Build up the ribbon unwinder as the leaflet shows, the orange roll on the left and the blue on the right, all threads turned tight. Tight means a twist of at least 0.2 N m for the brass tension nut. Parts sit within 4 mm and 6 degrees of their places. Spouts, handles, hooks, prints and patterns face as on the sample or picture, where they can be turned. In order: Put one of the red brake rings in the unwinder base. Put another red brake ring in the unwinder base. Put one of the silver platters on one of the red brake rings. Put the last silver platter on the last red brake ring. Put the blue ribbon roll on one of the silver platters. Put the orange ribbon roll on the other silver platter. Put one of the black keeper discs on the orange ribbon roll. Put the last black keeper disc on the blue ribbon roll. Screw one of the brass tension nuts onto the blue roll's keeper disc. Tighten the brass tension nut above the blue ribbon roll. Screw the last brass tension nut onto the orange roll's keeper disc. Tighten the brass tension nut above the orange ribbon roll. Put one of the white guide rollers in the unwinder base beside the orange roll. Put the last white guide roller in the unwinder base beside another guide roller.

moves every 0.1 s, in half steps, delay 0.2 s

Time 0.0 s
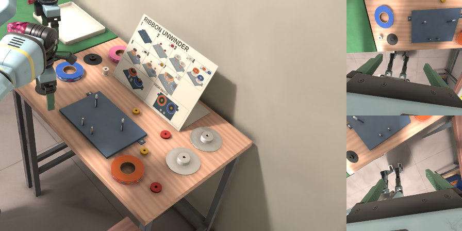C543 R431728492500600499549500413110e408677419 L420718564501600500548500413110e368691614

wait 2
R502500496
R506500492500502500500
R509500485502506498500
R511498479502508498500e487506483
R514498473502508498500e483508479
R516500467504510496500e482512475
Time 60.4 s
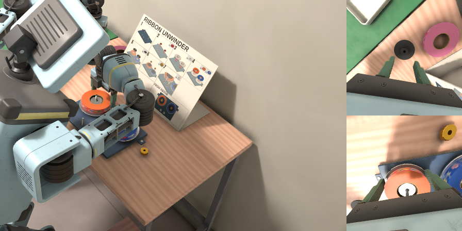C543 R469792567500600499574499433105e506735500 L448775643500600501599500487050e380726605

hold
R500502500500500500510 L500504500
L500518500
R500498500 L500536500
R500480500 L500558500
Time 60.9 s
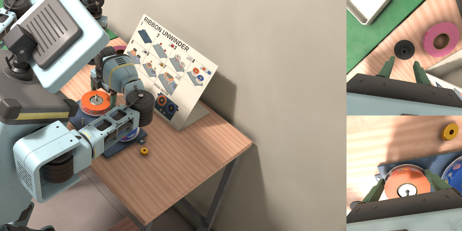C543 R469793567501600500574499433109e506735500 L448775643500600501599500487050e380726605

R502460500 L500572500500498500500
R504438496500498500500 L500564500
R507426488500496500460 L500544500
R520438463500486500460 L500520500
R536460436500474500460e553474445
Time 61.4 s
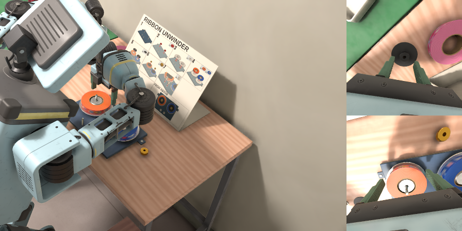C543 R470785567501600500575499433110e506732500 L448790643500600501599500488050e380733606

R547482417500466500460
R551494411500464500470
R551502409498464500500
R551502409498464500500 L500500500
R551502411498464500500
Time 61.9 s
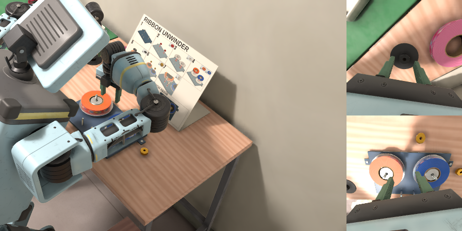C543 R479775550501600500588499453051e519727485 L448793643500600501599500488050e380734606

R553500409498464500500e542500405
R553500409498464502500
R551500409500464502500
R551500409500464500500
R551502409498464498500
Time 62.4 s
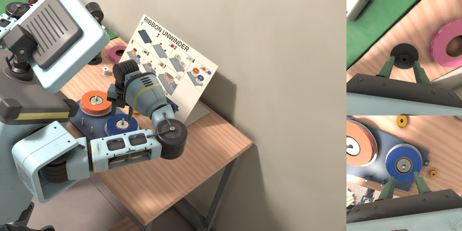C543 R492775525500600500599500485050e532729460 L448793643500600501599500488050e380734606

R551500411498464500500
R551500411498464500500
R551500413500464500500e491502390
R545500419500466500500e486502397
R536500436498474500500e485502421
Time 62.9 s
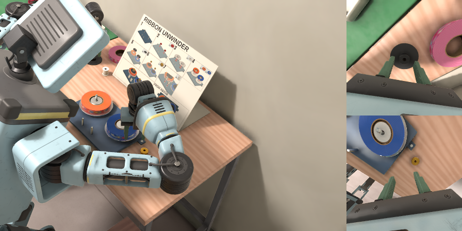C543 R506776501500600500598500518050e535732430 L448793643500600501599500488050e380734606

R523500456498484498500
R513500481500492498500
R504500496
hold
R500500500
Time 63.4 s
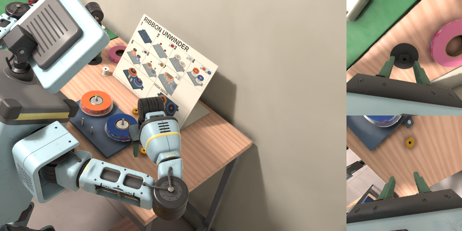C543 R514776486500600500592500538050e532732412 L448792643500600501599500488050e380734606

L500502500
L500512500500498500500
L500524500
L500530500500498498500
L500526500
L500516500
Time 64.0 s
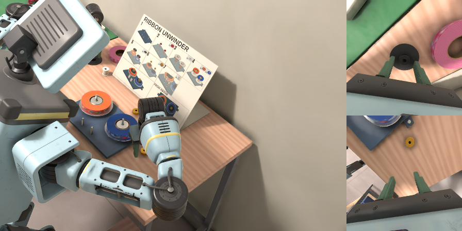C543 R514776486500600500592500538050e532732412 L448795643500600501599500489050e380735606

hold
hold
L500500500500500500460
L500500500500500500460
L500500500500500500460
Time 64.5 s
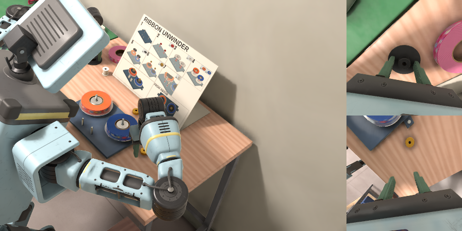C543 R514776486500600500592500538050e532732412 L448799643501600501599499490050e380737606

L500500500500500500466
hold
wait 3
L500478500
L500456500
L502432494e496460500
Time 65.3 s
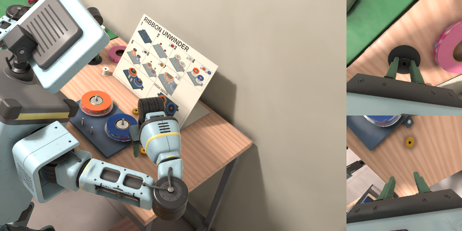C543 R514776486500600500592500538050e532732412 L448799643501600501599499490029e380737606

L503420484
L508418465
L511430445
L515450421
L518468403
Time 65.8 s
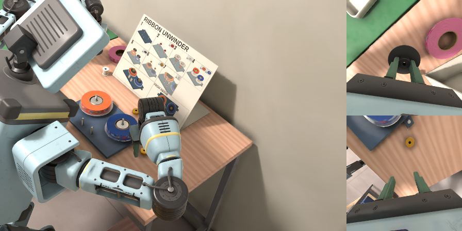C543 R514776486500600500592500538050e532732412 L449781639501600501599499490029e378728606

L520486395
L521496392
L521500392
L521500392e520486497
L519500393
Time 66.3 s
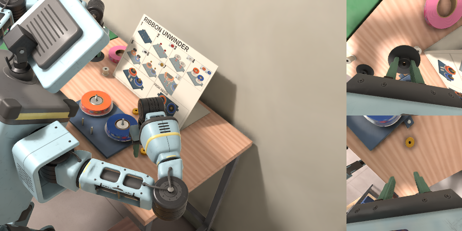C543 R514776486500600500592500538050e532732412 L453774614501600502599499490029e376724606

L521500390
L521500392
L522500394
L520502395
L518504401
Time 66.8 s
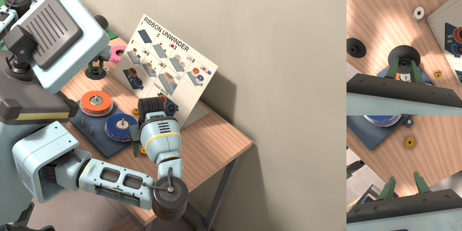C543 R514776486500600500592500538050e532732412 L459774585501600501599499490029e384721604

L513508423
L509512451498500500500
L505510478
hold
Le500492500
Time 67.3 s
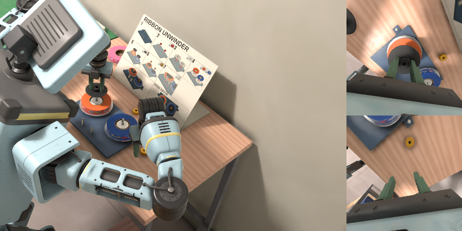C543 R514776486500600500592500538050e532732412 L463776563501600501599499490029e395721599

L500498500
hold
L500502500
L500510500
L502516500
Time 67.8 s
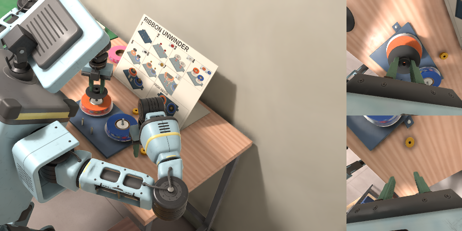C543 R514776486500600500592500538050e532732412 L463776562501600500599499490029e396720599

L502518500
L500516500
L500520498
L500526500
L500532500
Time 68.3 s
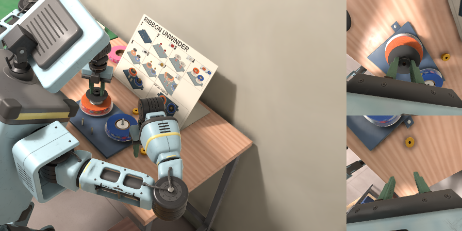C543 R514776486500600500592500538050e532732412 L464780562501600500599499490029e396722599

L500532500
L500522500
hold
hold
hold
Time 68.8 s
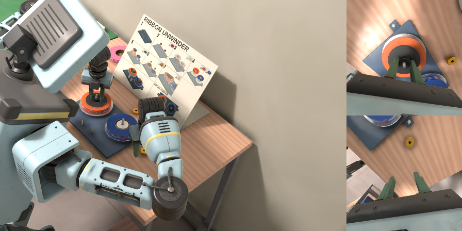C543 R514776486500600500592500538050e532732412 L464787562501600500599499490029e397726600

L500500500500500502514
hold
L500500500500500500500
hold
L500496500
L500480500
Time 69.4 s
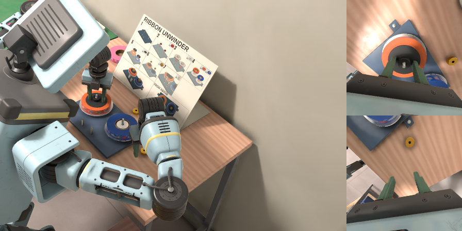C543 R514776486500600500592500538050e532732412 L464787562500600500599500490043e397726600

L496460502500500500508
L480448507
L459448517
L431466526e429480524
L408488536e405488526
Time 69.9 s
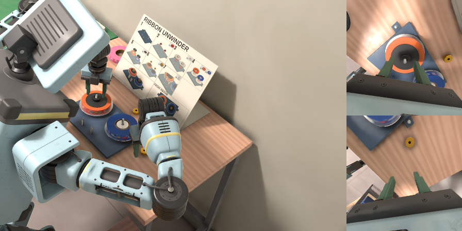C543 R514776486500600500592500538050e532732412 L462780562501600500599499490051e395723600

L398500538
L398502538
L400498540500498500500
L400504540
L402520536
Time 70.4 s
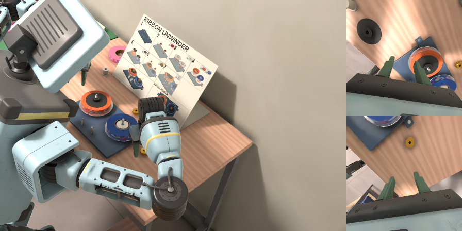C543 R514776486500600500592500538050e532732412 L439776571501600500599499490051e370721606

L410538534
L424558529e409526486
L439570524
L459560517
L475544510
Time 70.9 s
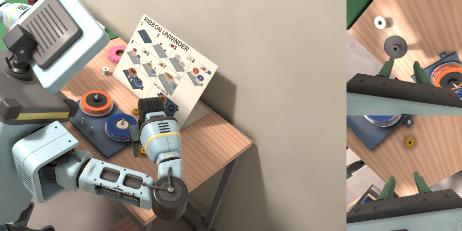C543 R514776486500600500592500538050e532732412 L414783581501600500600499491051e341728605

L488522505
hold
L500500500
hold
L500502500
L500512500500498500500
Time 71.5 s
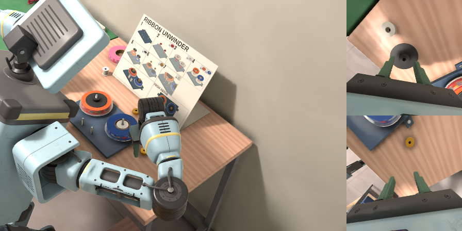C543 R514776486500600500592500538050e532732412 L408793583501600500600499491051e333732603

L500524500500496500500
L500528500
L500526500
hold
L500504500
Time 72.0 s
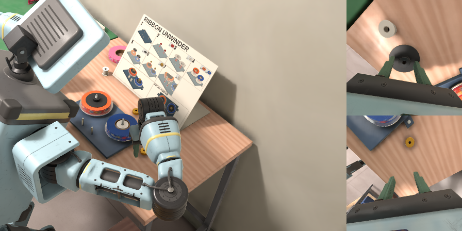C543 R514776486500600500592500538050e532732412 L408798583501600500600499492051e333734603

hold
L500500498500500500460
L500500498500500500460
L500500500500500500460
L500500500500500500465
hold
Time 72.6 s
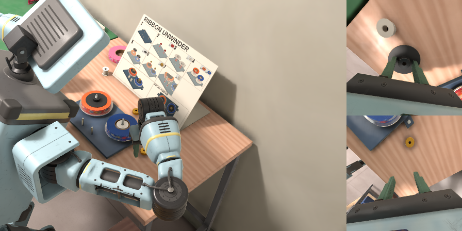C543 R514776486500600500592500538050e532732412 L408799583501600500600499492035e334735603

hold
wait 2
L500480500
L502454500
L508430498
L516418493
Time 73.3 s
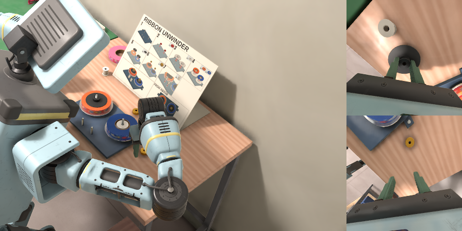C543 R514776486500600500592500538050e532732412 L408796583501600500600499492029e334734603

L535420482e547460513
L554430469e573452514
L575452455
L589474446
L597488444
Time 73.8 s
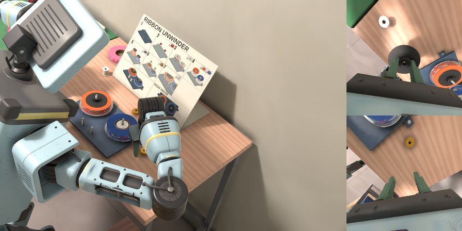C543 R514776486500600500592500538050e532732412 L417777578501600501600499493029e342725605

L597496442
L597500442e621486487
L597500442e617484477
L597500442e612490469
L597502442e610496461
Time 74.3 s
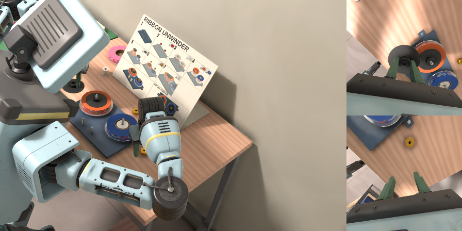C543 R514776486501600500592499538050e532732412 L443774562500600501600500493029e375720605

L597500442e601496456
L597498442e599498448
L597500444e593498442
L597500444
L595502444
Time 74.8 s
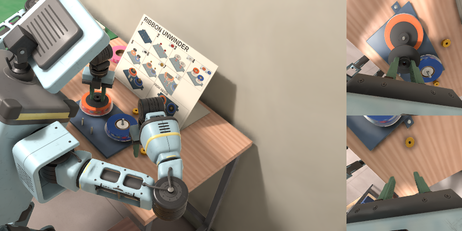C543 R514776486501600500592499538050e532732412 L469774547500600500600500493029e404718594

L591504446
L570508460
L547512475
L521508491
hold
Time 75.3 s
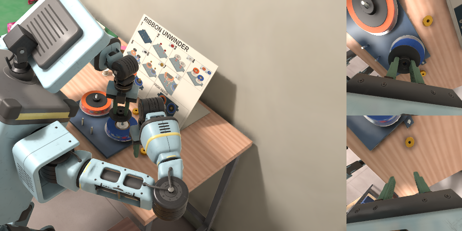C543 R514776486500600500592500538050e532732412 L491775533500600501600500493029e425720576

hold
L500500500
hold
L502508500
L502516500
L500518500
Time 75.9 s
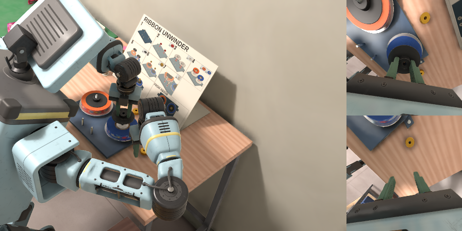C543 R514776486500600500592500538050e532732412 L493776532501600500600499492029e427720574

L500518500
L500522500
L500526500
L500530500
L500532500
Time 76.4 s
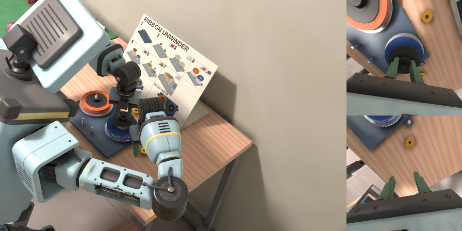C543 R514776486500600500592500538050e532732412 L493781532501600500600499493029e428723574

L500522500
hold
hold
L500500500500502500514
hold
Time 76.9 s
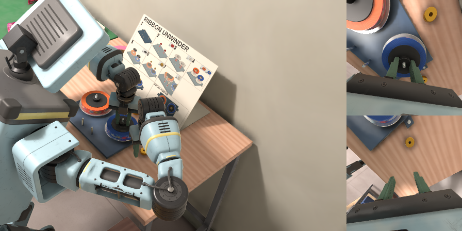C543 R514776486500600500592500538050e532732412 L493787532501600501600499492029e428726574

hold
hold
R500504508500496500500 L500490500
R501514522500490500500 L500472500
R502526540500480500500 L499454510500496500507
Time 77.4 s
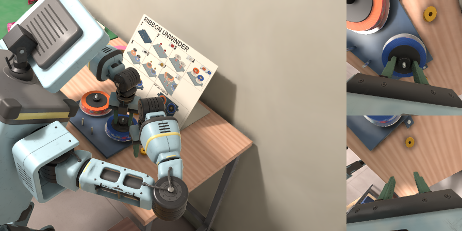C543 R514776486500600500592499538050e532732412 L493787532501600501600499492043e428726574

R504536558498470500500 L494444528500490500500
R502546570498466500500 L489454555500480502500
R503554574500466500500 L483478583500472500500
R504552562502470500500 L480496597500466500500e455492547
R503544542502480500500 L478502602500464500500
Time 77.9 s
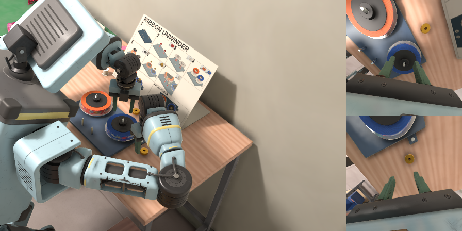C543 R515785500500600499581500559050e534735424 L491775541501600501600499502050e425721577

R501528522500490500500 L480500599500464500500
R500512508 L480500599500464500500
L478500602500464500500
L478500600500464500500
R500500500 L480500597500464502500
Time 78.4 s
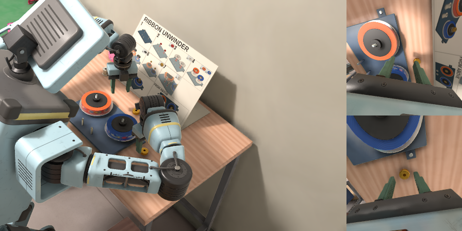C543 R515793508500600499572501569050e535740434 L486775568501600500594499535050e413720589

L482500595502466502500
L485500581502472500500
L488500559500480500500
L492500535500488500500
hold
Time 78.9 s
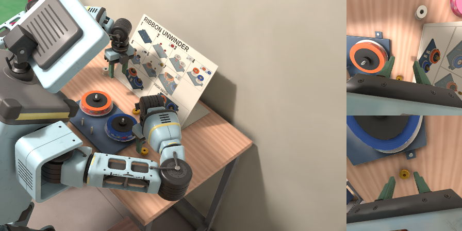C543 R515793508500600499572500569050e535740434 L480775592501600500579499561050e404722595

L500500502
hold
hold
R500512500502496500500
R502526500502494500500
R502532500e500504498
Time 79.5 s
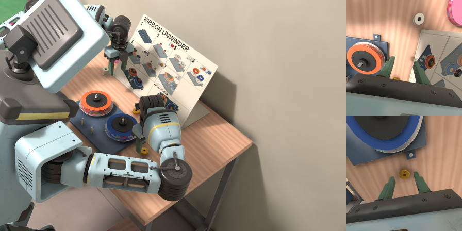C543 R515793508500600499573500569050e535740434 L480775595501600501577499564050e403722596

R500528500e500502500
R500516500e498506504
hold
hold
R500500500500500500460
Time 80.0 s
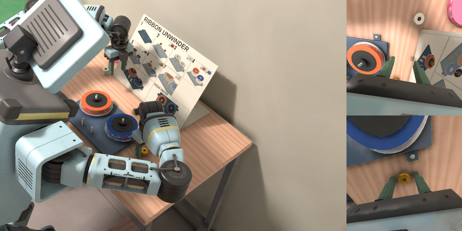C543 R516799508500600500571500571050e535742433 L480775595501600501577499564050e403722596

R500500500500500500460
R500500500500500500460
R500500500500500500468
hold
hold
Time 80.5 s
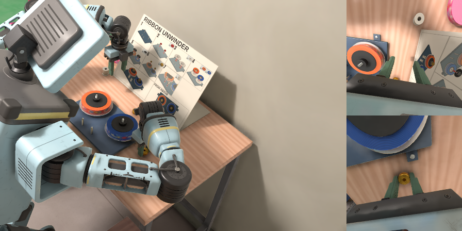C543 R516799508500600500571500571029e535742433 L480775595501600501577499564050e403722596

R500482500
R498460500
R496436504500496500500
R491420511500492500500
R479420521500486500500
R468430532500478500500e499466546
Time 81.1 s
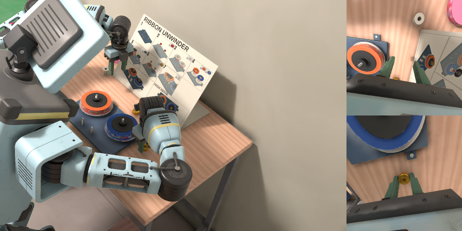C543 R515792508500600500570500571028e535739434 L480775595501600501577499564050e403722596

R457448543498470500500e496468562
R451466549500466500500
R449484551500464500500
R449494551500464500500
R449500551500466500500
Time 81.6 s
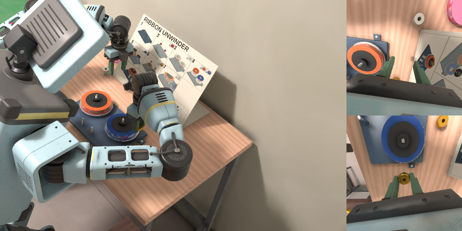C543 R506775517500600500552500585028e535731447 L480775595501600501577499564050e403722596

R451504547500468500500
R462508536500474500500
R475510524502476500500
R489508511502452500500e497500510
R496504502500424500500e498498504
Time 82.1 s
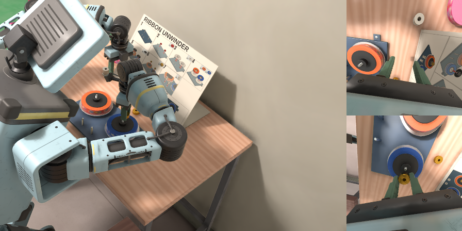C543 R494775530501600499524501597028e531731464 L480775595501600501577499564050e403722596

R500500500500410500500
R500500500500406500500
R500500500500406500500
R500498500500406500500
R500498500500406500500e500500500
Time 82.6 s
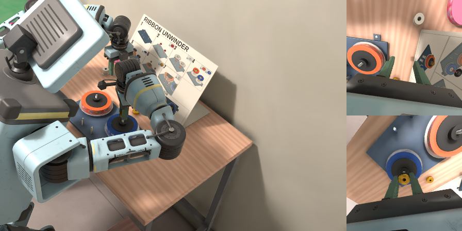C543 R492777531501600500459500591028e530733465 L480775595501600501577499564050e403722596

R500500500498406500500
R500500500498406500500
R500500500500406500500
R502500500500406500500e500500500
R502500500500412500500
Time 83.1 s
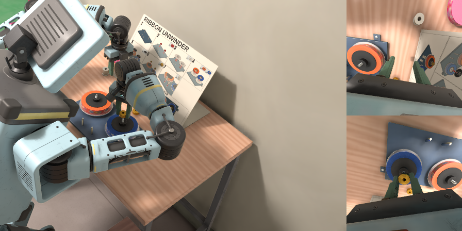C543 R492776531501600499404501527028e530734466 L480775595501600501577499564050e403722596

R500498500500444500500
hold
R500500500500496500500
hold
hold
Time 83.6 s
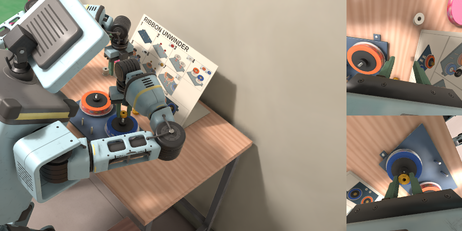C543 R492776531501600499405501468028e530734466 L480775595501600501577499564050e403722596

R500506500500498502500
R500512500500494502500
R502514500
R500514500
R500514500
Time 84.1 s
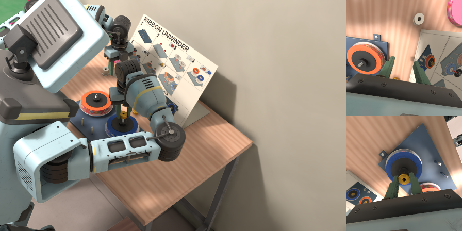C543 R492778531500600499406500465028e530735466 L480775595501600501577499564050e403722596

R500514500
R500514500
R500512500
R500508500
R500502500
